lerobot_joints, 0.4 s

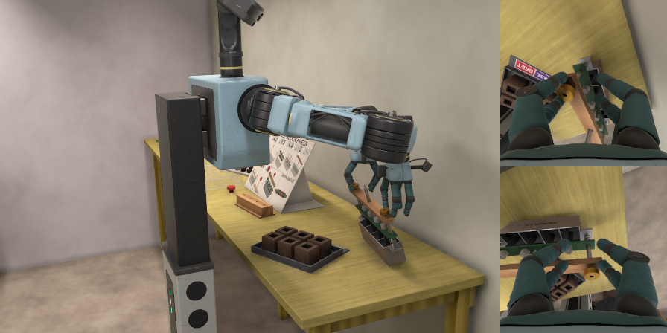R joints 74 59 -85 113 -101 85 -19, 435 -226 180, 1 0 -100, -29 -96 0, 36, tips 18 -26 131, 19 26 131, -19 31 131, -19 -33 132. L joints 74 13 -83 82 -106 92 37, 472 -3 179, 0 0 -100, 85 -53 0, 40, tips 18 25 131, 19 -31 132, -19 -35 132, -19 25 131. Torso joints 833. Base. Camera -353 -1272 622, 32 92 -24, 94 -34 -4
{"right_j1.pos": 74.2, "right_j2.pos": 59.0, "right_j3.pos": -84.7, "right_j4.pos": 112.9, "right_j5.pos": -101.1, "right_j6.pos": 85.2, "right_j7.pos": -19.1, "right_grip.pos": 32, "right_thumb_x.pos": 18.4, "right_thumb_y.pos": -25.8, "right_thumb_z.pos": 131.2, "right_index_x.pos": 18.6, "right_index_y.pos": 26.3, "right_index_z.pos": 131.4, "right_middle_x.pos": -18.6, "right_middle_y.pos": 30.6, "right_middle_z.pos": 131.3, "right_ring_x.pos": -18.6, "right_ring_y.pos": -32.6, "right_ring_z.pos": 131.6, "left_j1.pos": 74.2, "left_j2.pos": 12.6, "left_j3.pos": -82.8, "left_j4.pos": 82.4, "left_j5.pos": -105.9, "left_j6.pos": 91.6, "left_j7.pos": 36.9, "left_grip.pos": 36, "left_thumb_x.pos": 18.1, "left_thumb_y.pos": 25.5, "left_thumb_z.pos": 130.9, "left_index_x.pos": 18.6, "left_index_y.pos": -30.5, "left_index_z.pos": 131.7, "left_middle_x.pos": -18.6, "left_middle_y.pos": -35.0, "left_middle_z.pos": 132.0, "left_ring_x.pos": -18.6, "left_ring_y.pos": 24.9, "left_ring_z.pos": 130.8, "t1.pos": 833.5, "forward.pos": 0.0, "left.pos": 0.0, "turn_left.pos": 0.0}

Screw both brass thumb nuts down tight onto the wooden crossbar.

{"right_j1.pos": 76.2, "right_j2.pos": 60.9, "right_j3.pos": -87.1, "right_j4.pos": 112.1, "right_j5.pos": -100.0, "right_j6.pos": 84.4, "right_j7.pos": -80.0, "right_grip.pos": 32, "right_thumb_x.pos": 18.5, "right_thumb_y.pos": -25.3, "right_thumb_z.pos": 131.5, "right_index_x.pos": 18.6, "right_index_y.pos": 25.8, "right_index_z.pos": 131.4, "right_middle_x.pos": -18.6, "right_middle_y.pos": 26.3, "right_middle_z.pos": 131.0, "right_ring_x.pos": -18.6, "right_ring_y.pos": -21.6, "right_ring_z.pos": 130.3, "left_j1.pos": 71.8, "left_j2.pos": 9.8, "left_j3.pos": -78.9, "left_j4.pos": 77.3, "left_j5.pos": -109.7, "left_j6.pos": 93.3, "left_j7.pos": 91.8, "left_grip.pos": 30, "left_thumb_x.pos": 18.1, "left_thumb_y.pos": 25.5, "left_thumb_z.pos": 131.0, "left_index_x.pos": 18.6, "left_index_y.pos": -24.1, "left_index_z.pos": 130.9, "left_middle_x.pos": -18.6, "left_middle_y.pos": -25.3, "left_middle_z.pos": 130.3, "left_ring_x.pos": -18.6, "left_ring_y.pos": 25.7, "left_ring_z.pos": 131.1, "t1.pos": 832.4, "forward.pos": 0.0, "left.pos": -0.1, "turn_left.pos": 0.0}
